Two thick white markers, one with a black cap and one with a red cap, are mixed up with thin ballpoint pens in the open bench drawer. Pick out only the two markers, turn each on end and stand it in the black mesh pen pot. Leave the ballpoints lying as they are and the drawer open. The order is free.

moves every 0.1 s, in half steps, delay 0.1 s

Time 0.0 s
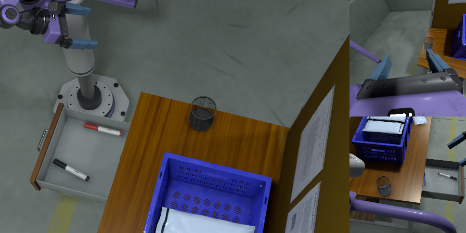C566 R453803451583551521522505402094e398759504

hold
R497514491
R493536479500504503500
R491558464501508507500
R487574452500512511500
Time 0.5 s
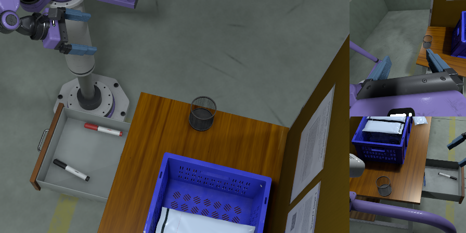C566 R452808447583552519520505402094e398759502

R486584445500516514500
R486588442501518516500
R484590443501518516500
R484588443501518516500
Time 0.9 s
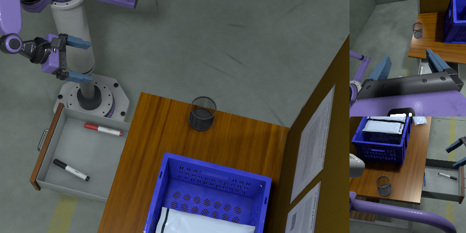C566 R449827435579561510507508401094e400760490

R484588443501518516500
R484588443500518517500
R484590443500518517500
R483588445501518516460
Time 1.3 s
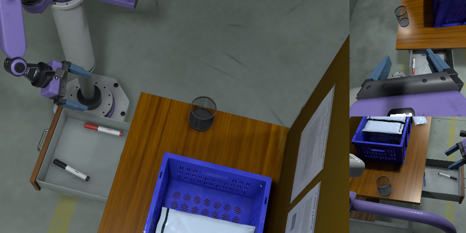C566 R446847422572570501493508401094e401765476

R484588446501518516460
R485590447500518517460
R485590447498518516500
R485588447500518514500
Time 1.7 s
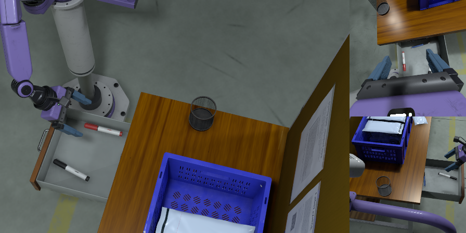C566 R443868410563578492479507403079e404772462

R484590449501520516476
R485590450501518516500
R485590450501518516500
R485590450500518517500
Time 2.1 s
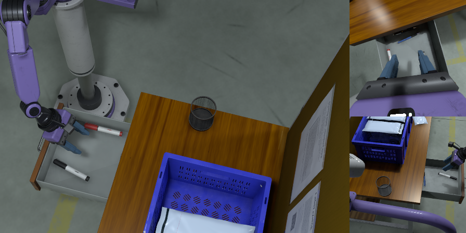C566 R439888399552584485465505406054e406784449

R487590452498518516500
R490590455500516514500
R492580463501512510500
R496564473
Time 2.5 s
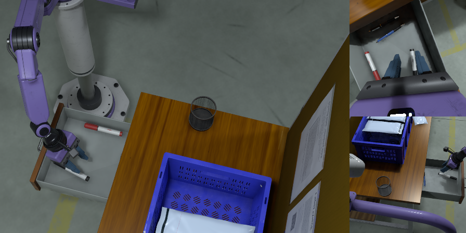C566 R437908389540589480454501411040e410799438

R497540483499502501500
hold
hold
R500500500
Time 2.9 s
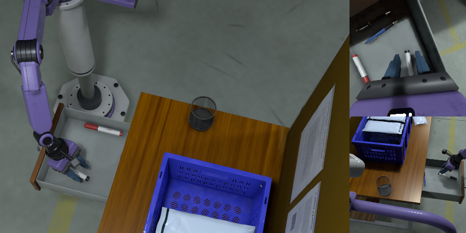C566 R436915386539590479452500412040e411808434

hold
R506510497
R514524495
R517534495
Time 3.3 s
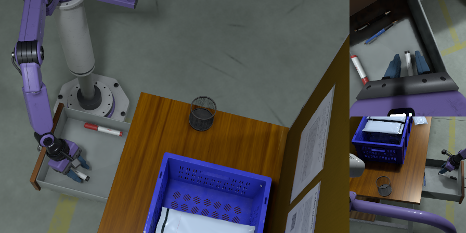C566 R437916385539590479452500412040e412808434

R511538495
R507534496500498500500
R504526499
R504518499
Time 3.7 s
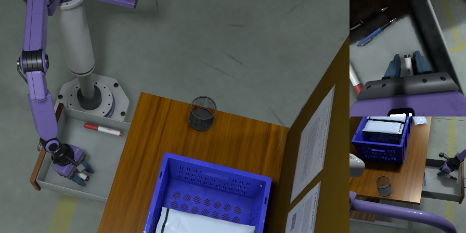C566 R440925384539590480453500412040e414816431

R501514499
R501508499
hold
hold
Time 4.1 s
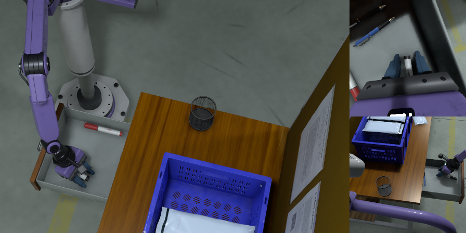C566 R440927384539590479453500412040e414818431

R500502500500500500460
hold
hold
hold
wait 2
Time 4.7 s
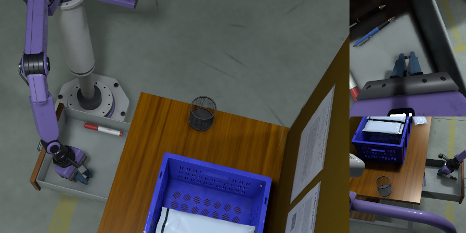C566 R440927384539590479453500412016e414818431

hold
hold
R511476506
R522446512
R539426515499498493500e511438526
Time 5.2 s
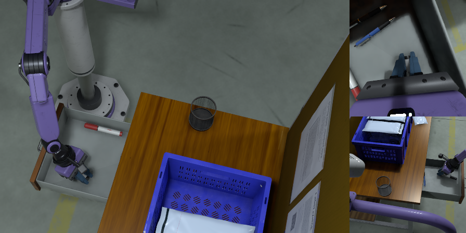C566 R440927384539590479453500412015e415816431

R556418518497496486500
R565414518496494479500
R569412520495490472500
R569414520495490469500
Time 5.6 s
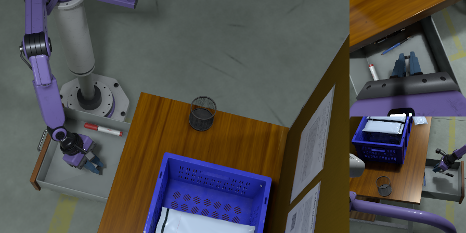C566 R452907388548585478455503411015e417803437

R569414520495492469500
R569414520494492467500
R567414521494490467500
R570416524495490469500
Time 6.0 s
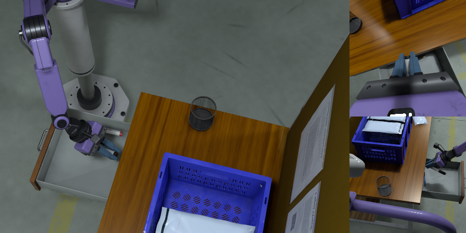C566 R468888393568570479463509408015e418793444

R572416523493490470500
R573418524493492470500
R576420527495492469500
R579424527495490469500
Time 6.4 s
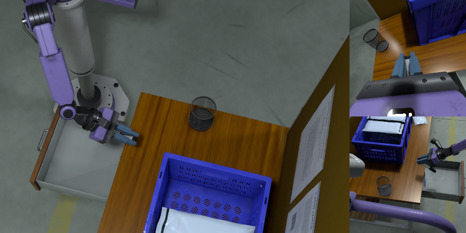C566 R483869399584551481472512405015e422787449

R582428527495490469500
R583434528495492469500e531502515
R586440531493492470500e535508513
R589448531493492470500
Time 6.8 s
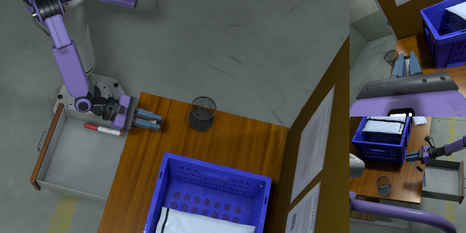C566 R502853405595529486482514403015e428785453

R594454534494490467500
R595462536494490467500
R596470533493492470500
R596476533493494473500
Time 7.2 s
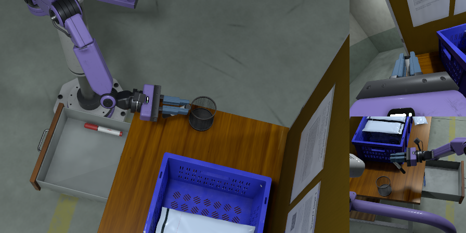C566 R522843413600505493492513401015e439789454

R591484531496494476500
R577494526497496483500
R556502518499498493500
R528504509
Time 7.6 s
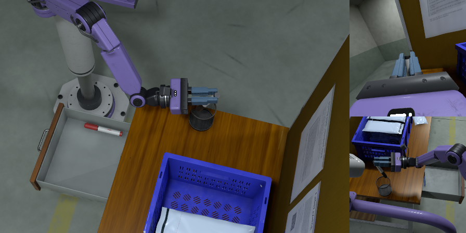C566 R542839420599487497499510401015e454797455

R507502502500500500500
hold
hold
R496518501
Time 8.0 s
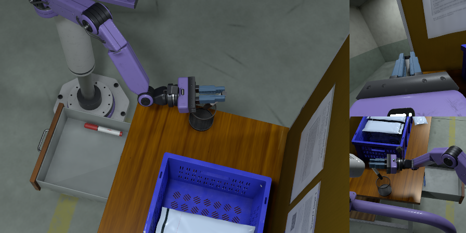C566 R546839421599486498499510401015e456798455

R493538501
R490554501
R491564503
R491570503
